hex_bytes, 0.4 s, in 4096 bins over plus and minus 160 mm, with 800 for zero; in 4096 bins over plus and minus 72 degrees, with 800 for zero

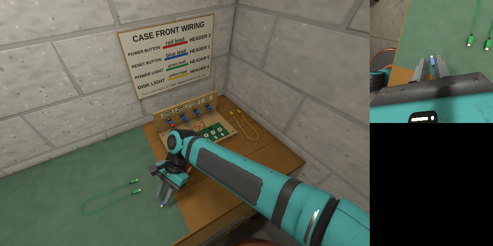R -109 606 235, -36 82 -45, -78 0 63, 28. Camera 658, -4 71 71, 100 5 0

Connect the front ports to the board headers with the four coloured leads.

7237EF924800800800BF4
